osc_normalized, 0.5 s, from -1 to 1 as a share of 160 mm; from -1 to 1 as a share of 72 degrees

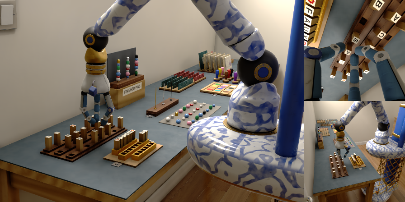R 510 135 83, 0 0 -100, 100 0 0, 16, tips 0 -28 146, 9 5 146, -9 5 146. Base. Camera -155 1070 482, 43 -86 -28, -89 -46 4

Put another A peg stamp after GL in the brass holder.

[0.244, 0.086, -0.054, 0.005, 0.008, -0.001, 0.77, 0.000, 0.000, 0.000, 0.000, 0.000, 0.000, 0.000, 0.000, 0.000, 0.000, 0.000, 0.000]
